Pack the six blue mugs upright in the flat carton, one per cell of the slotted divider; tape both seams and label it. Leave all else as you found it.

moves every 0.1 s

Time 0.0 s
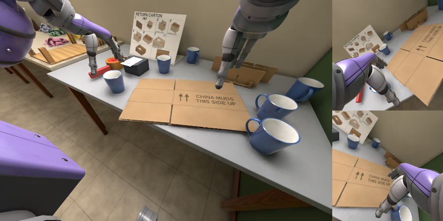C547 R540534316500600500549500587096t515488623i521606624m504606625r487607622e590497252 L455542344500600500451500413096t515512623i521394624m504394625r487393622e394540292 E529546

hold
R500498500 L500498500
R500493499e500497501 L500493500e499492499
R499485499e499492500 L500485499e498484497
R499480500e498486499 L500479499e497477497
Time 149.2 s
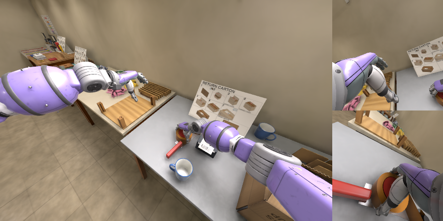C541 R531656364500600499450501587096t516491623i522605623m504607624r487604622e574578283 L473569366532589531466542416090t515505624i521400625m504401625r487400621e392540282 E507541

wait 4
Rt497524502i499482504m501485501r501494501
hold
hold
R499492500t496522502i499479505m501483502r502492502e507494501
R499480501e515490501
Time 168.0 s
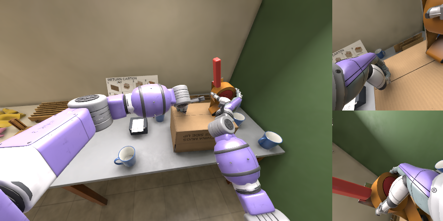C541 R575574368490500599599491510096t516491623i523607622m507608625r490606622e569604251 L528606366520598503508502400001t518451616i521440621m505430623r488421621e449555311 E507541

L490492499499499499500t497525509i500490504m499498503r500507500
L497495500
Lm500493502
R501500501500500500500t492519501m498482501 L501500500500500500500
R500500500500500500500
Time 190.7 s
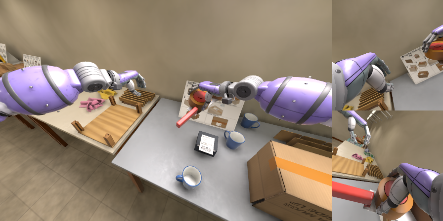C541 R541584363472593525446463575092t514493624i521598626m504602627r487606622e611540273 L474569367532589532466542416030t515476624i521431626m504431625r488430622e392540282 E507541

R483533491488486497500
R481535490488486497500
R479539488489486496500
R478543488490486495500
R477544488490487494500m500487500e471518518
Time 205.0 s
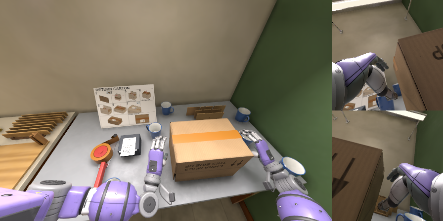C541 R599624332456543579504413550074t515502624i521591625m504592625r488593621e587603224 L502624323530544585512587451075t515498625i521408626m504408625r488407622e421597267 E507541

hold
L500500500
R502491501498500500500 L498491501498500500500
R507472502495500500500 L495473501495500499500
R511457501493500499500 L492457501493500499500
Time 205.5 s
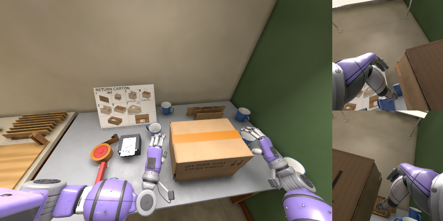C541 R601617333456547576503416554074t515502624i521591625m504592625r488593621e589601222 L501617323530548582512584447075t515498625i521408626m504408625r488407622e418595267 E507541

R513451501493500499500e535476482 L491452500492500499500e479483507
R512452502492500500500 L491452500493500499500e482482509
R511453502492500500500 L491453500493500500500e485484509
R509461502494500499500 L493461500494500500500e490487507
R504481501 L497481500
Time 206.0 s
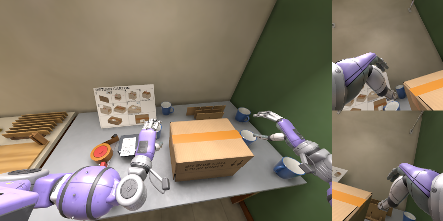C541 R606594333457558569502424565074t515502624i521591625m504592625r488593621e609585215 L497594323531558575513576436075t515498625i521408626m504408625r488407622e409586271 E507541

hold
hold
L500500500
B500501502
B499505507
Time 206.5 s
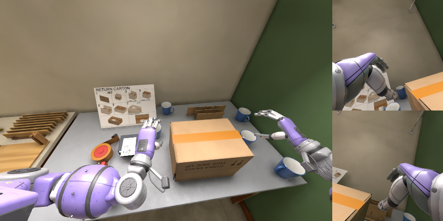C541 R606594333457557569502424565074t515502624i521591625m504592625r488593621e609584214 L496594323531558576513576437075t515498625i521408626m504408625r488407622e409586271 E507541

B497510515
B495516524
B494521531
B493526538
B492529544
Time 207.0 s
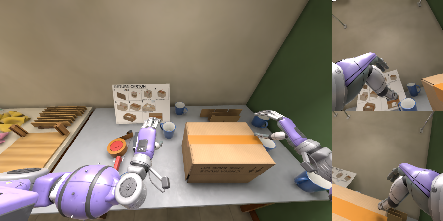C541 R606594333456557569502424565074t515502624i521591625m504592625r488593621e611584213 L496594323531558576513576437075t515498625i521408626m504408625r488407622e411586273 E507541

B490532550
B489534553
B489535555
B489536556
B490536555
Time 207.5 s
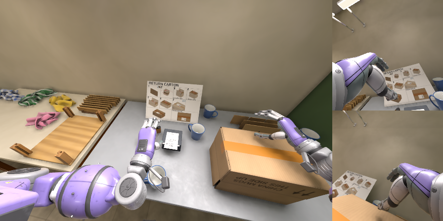C541 R606594333457557569502424565074t515502624i521591625m504592625r488593621e610584215 L496594323531558576513576437075t515498625i521408626m504408625r488407622e409586271 E507541

B490535553
B490533551
B490530547
B492526540
B494522534
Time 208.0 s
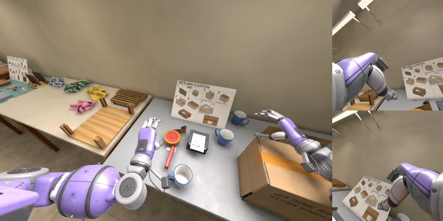C541 R607594333457558569502424565074t515502624i521591625m504592625r488593621e610584215 L497594323531558576513576437075t515498625i521408626m504408625r488407622e409586271 E508541

B495518527
B497512519
B498507511
hold
hold
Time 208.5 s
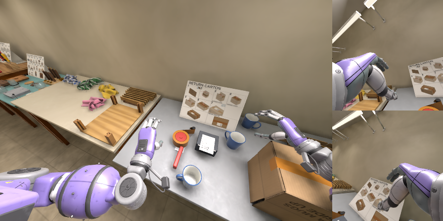C541 R607594333457557569502424565074t515502624i521591625m504592625r488593621e609584215 L496594323531558576513576437075t515498625i521408626m504408625r488407622e409586271 E508541

hold
hold
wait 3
Ri500501500
Rt500496500i500506499m500502500
Rt499484498i500518494m500512497r499506499
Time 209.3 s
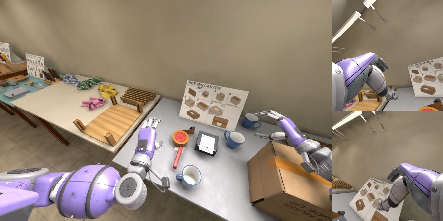C541 R606594333457557569502424565076t515502624i521593625m504592625r488593621e609584215 L496594323531558576513576437075t515498625i521408626m504408625r488407622e409586271 E507541

Rt498473492i500525490m500525491r500515497
Rt500469485i500530484m500528489r500527490
Rt501477485i500522487m500524488r500528487
Rt499489490m500515490
Rt500496496i500504497m500508494r500511493
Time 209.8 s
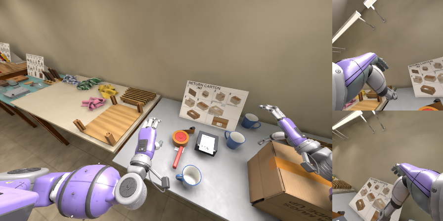C541 R606594333457557569502424565096t515466610i521628609m504625612r487623610e609584215 L496594323531558576513576437075t515498625i521408626m504408625r488407622e409586271 E507541

Rt500499498r500506496
R498501501t501502502i500496503m500498502r500498502
R486505505496496496500t500505504i500494505m500495504r500494505
R471511509492491492500i500494505m500495505
R464513512490489490500t500504503i500495504m500495504r500494504
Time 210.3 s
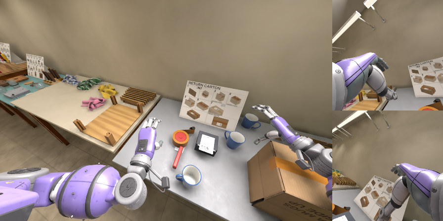C541 R600597335456564563494428569096t515468611i521625612m504626612r487624610e612582217 L496594323531558576513576437075t515498625i521408626m504408625r488407622e409586271 E507541

R462515512489489489500t500502502i500495504m500495504
R462515511489489489500t500502502m500496503e518473526
R463514511489490490500t500502502e513476529
R463514511489490489500t500502501m499500500e507482533
R462514512490489489500t500502501i500497501m500498501e501489536
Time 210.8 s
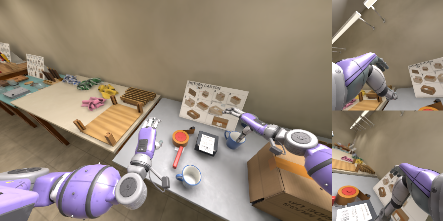C541 R580606341460583540466447578096t515472614i521620616m504621616r488621612e619570232 L496594323531558576513576437075t515498625i521408626m504408625r488407622e409586271 E507541

R462516512490489490500t500501500i501500500m500499500
R462515512490489490500i500501499
R457516513491490488500i500502499m500501500
R453518514493490487500
R452519514494490488500
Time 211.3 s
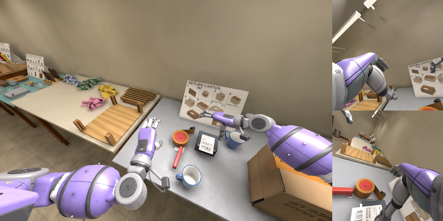C541 R558615347473595517442470576096t515474614i521620615m504621617r487621613e612571253 L496594323531558576513576437075t515498625i521408626m504408625r488407622e409586271 E507541

R452519513494490488500
R451519513495490488500
R451519514495490488500
R451520514494490487500
R453519513495491488500
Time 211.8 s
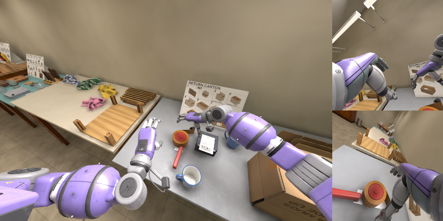C541 R533626354493600503425493565096t515474614i521620615m504621617r487621613e593575274 L496594323531558576513576437075t515498625i521408626m504408625r488407622e409586271 E507541

R468512508497494492500
R489504502
hold
hold
R501519500
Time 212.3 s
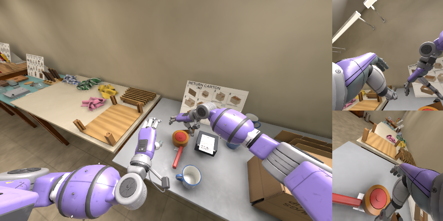C541 R525630355500600500421500561096t515474614i521620615m504621617r487621613e584575280 L496594323531558576513576437075t515498625i521408626m504408625r488407622e409586271 E507541

R501537501500499500500
R501543500e486512498
R501537500501499500500e487509499
R500532499
R500526499
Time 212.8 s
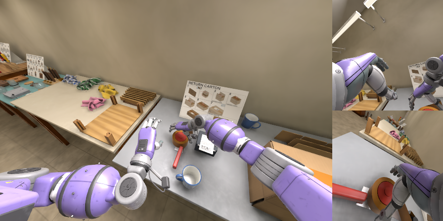C541 R526649355500600500420500560096t515474614i521620615m504621617r487621613e577580280 L496594323531558576513576437075t515498625i521408626m504408625r488407622e409586271 E507541

R500523500
R500521500
R500513501
hold
hold
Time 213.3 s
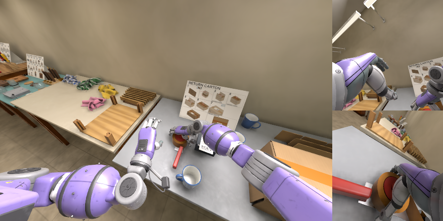C541 R526657356500600500420500560096t515474614i521620615m504621617r487621613e572583279 L496594323531558576513576437075t515498625i521408626m504408625r488407622e409586271 E507541

hold
Rt500504503i500494504m500494504r500496504
Rt500511507i500489507m500488507r500490507
Rt500511507i500488508m500487508r500488507
Rt501506504i500488506m500488505r500487505
Rt501494496i500499500m500488502r500488503
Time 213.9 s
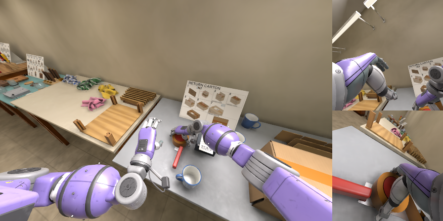C541 R525657356500600500420500560096t514479619i521613621m504608625r488608620e573583280 L496594323531558576513576437075t515498625i521408626m504408625r488407622e409586271 E507541

R501502499t501504501i500492503m500499500r500495501
Rt500530508i500488504m500498500
Rt500545509i499479506m500495501
Rt500545506i499476505m500490501
Ri498474506m500488501r500493502
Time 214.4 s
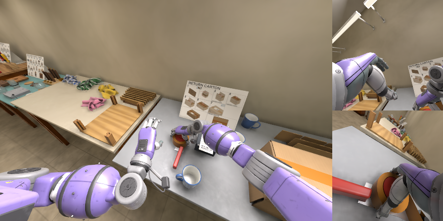C541 R526657356500600500420500560096t514486622i522610622m504607625r487604621e573583280 L496594323531558576513576437075t515498625i521408626m504408625r488407622e409586271 E507541

Rt501538504i498473506r500491502
Ri498477505m500487501r501490502
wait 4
Rt499538504i499475506r501491502
hold
hold
hold
R499491500
R499478500t498537504i499473506
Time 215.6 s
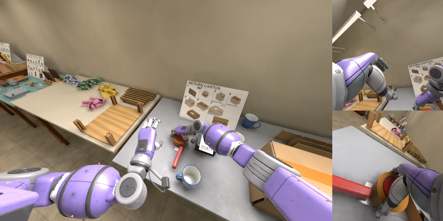C541 R526656355501600500420501560096t515487622i522610622m504607625r487604622e574583279 L496594323531558576513576436075t515498625i521408626m504408625r488407622e409586271 E507541

R499461502
R500451501
R499447500
R499443501e519478506
R499443500t497536504i498473506r502491502e517477507
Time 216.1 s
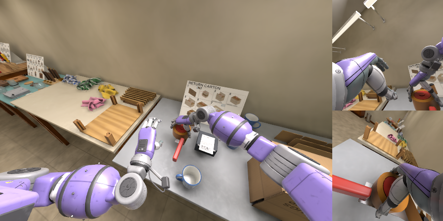C541 R526631356500600501420500560096t515487622i522609622m504607625r487604622e585575280 L496594323531558576513576437075t515498625i521408626m504408625r488407622e409586271 E507541

R500444500e513478507
R500443500e510477508
R500443500i498474506e508476508
R499442500e506476509
R500443500e504475510
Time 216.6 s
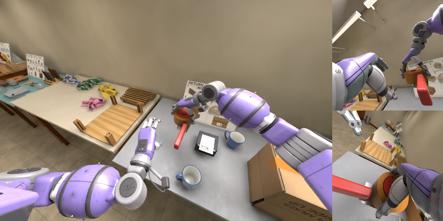C541 R526602355500600501420500560096t514487622i521610622m504607625r487604622e590563284 L496594323531558576513576437075t515498625i521408626m504408625r488407622e409586271 E507541

R500443501e502474510
R501447501500501501500t497535504i499473506e501475508
R507459503503504503500
R514473506507507506500
R519484508509510508500
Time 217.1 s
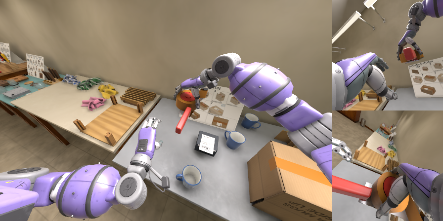C541 R529578357496600506424493564096t514487622i522609622m504607625r488604622e594554285 L497594323531558576513576437075t515498625i521408626m504408625r488407622e409586271 E507541

R521488509510512509500
R522490509511512510500
R522490509512512510500t498534504i498473506m500486502
R522490509512512510500
R521490509511513509500
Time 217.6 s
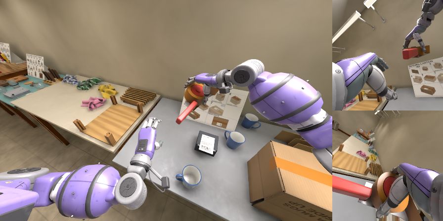C541 R539573363482594528443466575096t514487622i522609622m504607625r488604622e604559275 L496594323531558576513576437075t515498625i521408626m504408625r488407622e409586271 E507541

R521491508511513509500
R519491508510511509500
R512494505507507506500
hold
Rt498533504
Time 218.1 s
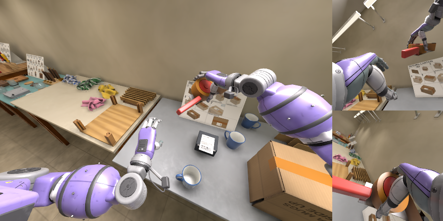C541 R547569367477586545461449577096t514487622i522609622m504607625r488604622e607563268 L496594323531558576513576437075t515498625i521408626m504408625r488407622e409586271 E507541

hold
B500499499
B498497492
B493492480
B487485465
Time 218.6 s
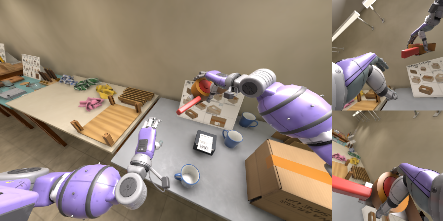C541 R547569367477586545460450577096t514487622i522609622m504607625r488604622e609563266 L497594323531558576513576436075t515498625i521408626m504408625r488407622e410586271 E508541

B483480453
Rt498532504i498472506m500485501 B479476442
B475472433
B474471429
B472469424
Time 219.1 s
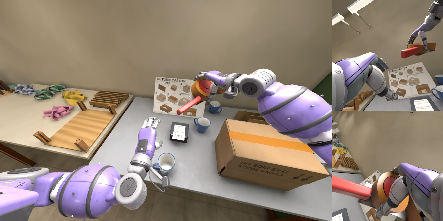C541 R547569367477586545460450577096t514487622i522609622m504607625r488604622e608563268 L497594323531558576513576436075t515498625i521408626m504408625r488407622e409586271 E508541

B473471427
B474472430
B477474436
B481478447
B485483458
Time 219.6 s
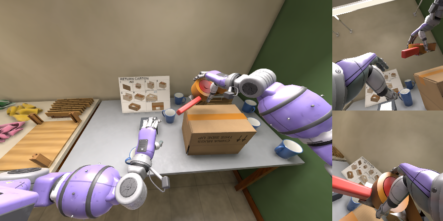C541 R547569367477586545461449577096t514487622i522609622m504607625r487604622e607563268 L496594323531558576513576437075t515498625i521408626m504408625r488407622e408586271 E507541

B490488471
B496494486
hold
hold
hold
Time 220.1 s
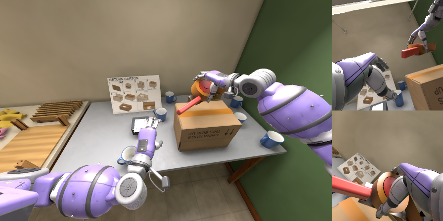C541 R547569367477586545460450577096t514487622i522609622m504607625r487604622e607563268 L496594323531558576513576437075t515498625i521408626m504408625r488407622e409586271 E507541

Rt499531504i497471506r502490502
hold
hold
hold
hold
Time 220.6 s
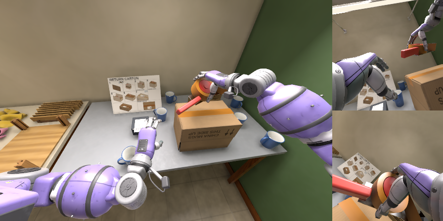C541 R547569367477586545460450577096t515486622i521609622m504607625r487603622e607563268 L496594323531558576513576437075t515498625i521408626m504408625r488407622e409586271 E507541

hold
hold
Re507486500
Re512475500
Re512472499
Rt497532504m501486501e510473500
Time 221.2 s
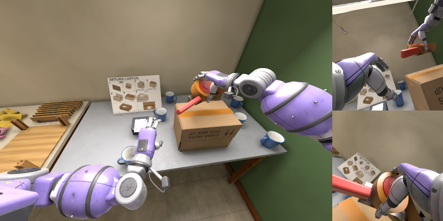C541 R547569367477586545460450577096t515486622i521609622m504607625r487603622e611555268 L496594323531558576513576437075t515498625i521408626m504408625r488407622e409586271 E507541

Re508472500
Re506473501
Re505473501
Re503475501
Re502475501
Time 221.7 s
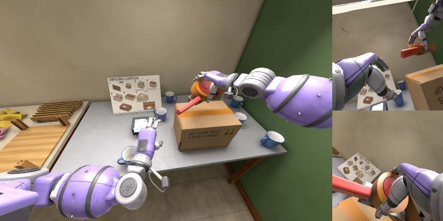C541 R547570367477586545460450577096t515486622i521609622m504607625r487603622e614542268 L496594323531558576513576437075t515498625i521408626m504408625r488407622e409586271 E507541

Rt496532504i499470506e501476501
Re500479502
hold
hold
hold
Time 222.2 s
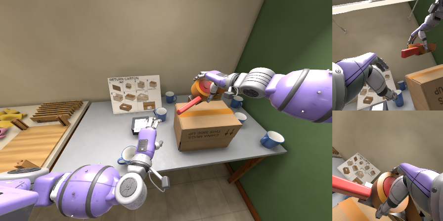C541 R547569367477586545461450577096t515486622i522609622m504607625r488604622e614534269 L496594323531558576513576437075t515498625i521408626m504408625r488407622e409586271 E507541

R511496500501504506500 L505497506497500500500t500502500i500497500m500498500r500498500
R522494501503508512500 L510494512493500501500
R528494502503510515500 L514492515492500501500
R527494502503510516500 L514492515492500501500
R526493501504510515500 L512493515492500501500
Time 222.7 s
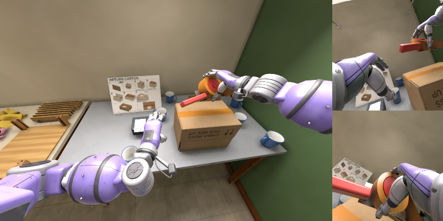C541 R556567368466579552482441578096t514486622i522609622m505607625r488604622e618542262 L501592329530566569512569429080t515500625i521405626m504406625r488406622e414586277 E507541

R525493501504510515500 L512493514491500501500
R526494501504510515500 L512492514491500501500e517496519
R527494502504510515500 L513492515492500501500e518495520
R526494502503510515500 L513493515492499501500e518495518
R525493502503510515500 L513492515492500501500
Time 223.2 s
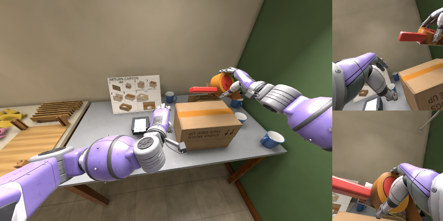C541 R569563369458565563511435575096t514486622i522609622m504607625r488604622e620554253 L508589335529576559511558420080t515500625i521405626m504406625r488405622e424584286 E507541

R525493501504510515500 L512492515492500501500
R525495501504510515500 L512494514492500501500
R525494502504511515500e494522492 L513493514492500501500
R525493502504511515500 L513492515492500501500
R524493502504510515500t499533504i498470505r502491502 L512492515492500501500
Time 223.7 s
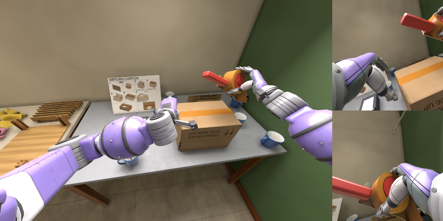C541 R584560371455547576545438564096t513486622i522609622m504607625r488604622e617566248 L515585344527585545510544411080t515500625i521405626m504406625r488405622e433581294 E507541

R524494502503510515500 L512493515492500501500
R525494502503510515500 L513493515492500501500
R525494502504510515500 L513492515492500501500
R524494502504510515500 L512493515492500501500
R523494502504510515500t500533504i497472505m500486501 L512493514492500501500e518486512
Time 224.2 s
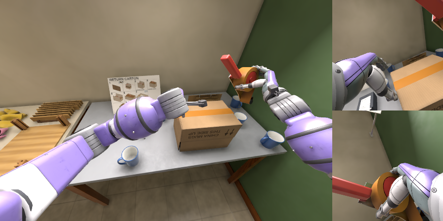C541 R597556372459529587572451550096t513486622i522607623m504607625r488604622e611577248 L522582352525592531509530405080t515500625i521405626m504406625r488405622e444576301 E507541

R523493502503511515500 L512493515492499501500
R523494502503510515500 L512493515492499501500
R523494502504510515500 L512493515493500501500
R524494502504510515500e484511510 L512493515493500501500
R524493502504510515500e485509512 L513493515492500501500
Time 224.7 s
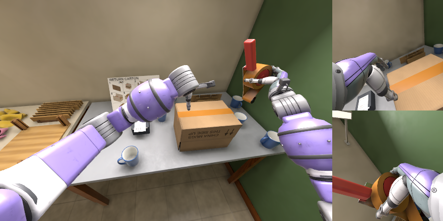C541 R611553374470513595590472532096t513486622i521607623m504607625r487604622e602584252 L529578359522596517510516402080t515500625i521405626m504406625r488405622e455569306 E507541

R523492502504510515500e485507514 L513493515492500501500
R522494503503510515500e484506516 L512494515492500501500
R522495503503510515500e484504516 L512494515493500500500
R517508502502508513500t501533504e483506511 L510502511494500500500
R510522501501506512500e482510504 L507511507496500500500
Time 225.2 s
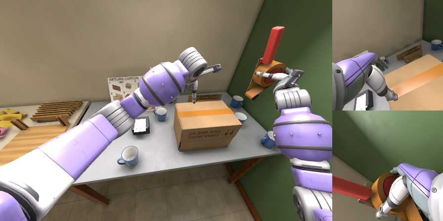C541 R623551375485502599599497515096t513486622i521607623m504607625r487604622e594587259 L535576366521598503509501400080t515500625i521405626m504406625r488405622e465560309 E507541

R503537500500503510500e482515497 L502521504
R498546500500501508500e481517494 L500528501
R497546499500500506500e482516493 L499530500
R497539499500500505500e485512494 L500527500
R497534499499501505500e487509496 L500528499
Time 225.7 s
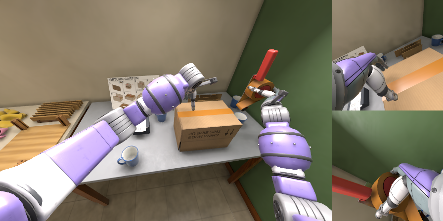C541 R624574375488500599599511512096t514486622i521608623m504607625r487604622e585595256 L536590368521598502509500400080t515500625i521405626m504406625r488405622e465566306 E507541

R497529500499501504500 L500527499
R497525500500500504500 L499525500
R497527499500500504500 L499527500
R497526499500500503500 L500526500
R497525500499500503500 L500525499
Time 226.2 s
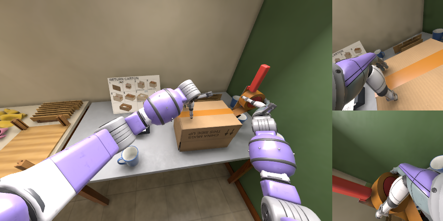C541 R622589375488500599598518512096t514486622i521608623m504607625r487604622e579599255 L536604368521598502509500400080t515500625i521405626m504406625r488405622e464573303 E507541

R498514500 L500515499
R499504500500500501500
Lm500499501
hold
L500508500497500500500
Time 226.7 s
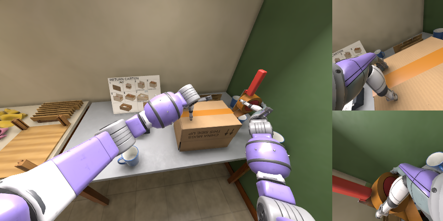C541 R622593375488500599597520512096t514486622i521608623m504607625r487604622e577599256 L536606368521598504510502400080t515501625i521405626m504406624r488405621e464574303 E507541

Lm500499502
R501498502 Lt501500500r499500500
R501497503
hold
Lm500498502
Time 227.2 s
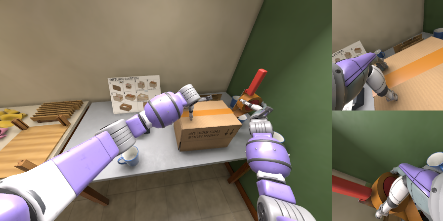C541 R622593375488500599597520512096t514486622i521608623m504607625r487604622e577599256 L536606368520598505510503401080t515501624i521405626m504406625r487405621e465574303 E507541

hold
hold
R493499501500500499500
R487500502499500498500
R489500502 L499509499m501497502r501500500
hold
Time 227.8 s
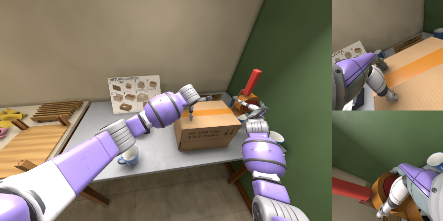C541 R618593375488501599598517511096t512487622i521608623m504607625r488605622e574600256 L536606368520598505510503401080t515501625i521405626m504406625r487405621e465574303 E507541

Lm500497503
Lt500500499
hold
R498498501 L500509499t499500500
R497496501t504533505i498471506m499486502
